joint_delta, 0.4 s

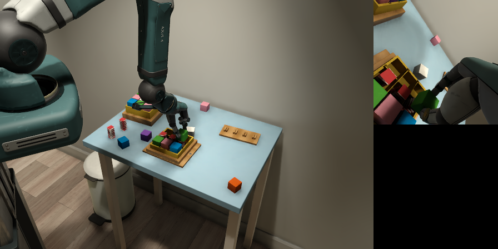R joints -19 60 125 -45 -21, 473 140 94, 14 -18 -97, 82 58 1, 15, tips 15 24 124, 15 66 125, 6 44 68. Torso joints 816. Base. Camera 103 -634 743, 36 72 -59, 90 -44 2

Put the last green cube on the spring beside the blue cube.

R498538483474490497t500502500i500498500m500500501 B500500500
